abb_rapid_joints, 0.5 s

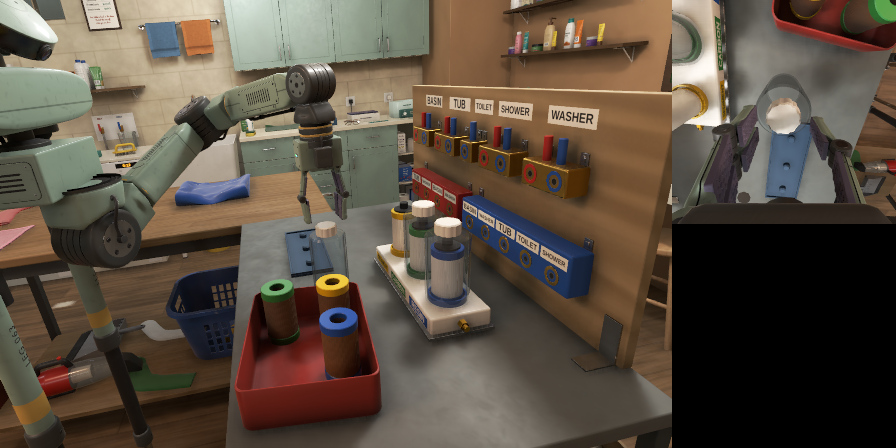R joints -63 116 72 107 60 98 -149, 653 20 175, 0 0 -100, -99 -16 0, 58. Torso joints 618. Base. Camera 597 -746 435, 9 93 -35, 99 -13 -9
MoveAbsJ [-63.0,115.7,72.1,106.6,60.3,98.3,-149.2], vmax, fine, tool0;
g_MoveTo 57.5;
Set_torso [618.1];
Set_base [0.0,0.0,0.0];

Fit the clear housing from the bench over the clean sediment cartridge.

MoveAbsJ [-63.0,114.5,73.9,108.2,61.6,96.6,-149.7], vmax, fine, tool0;
Set_base [-0.2,0.0,0.0];
